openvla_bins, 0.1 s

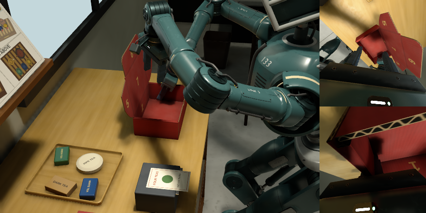R 4 -42 1510, -41 70 59, -19 56 -80, 9. L -19 -105 1181, -6 71 70, -58 -60 55, 59. Base. Camera 1644, -3 -82 -57

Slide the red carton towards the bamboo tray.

128 128 128 128 128 128 15 126 121 125 131 122 117 138 128 128 128
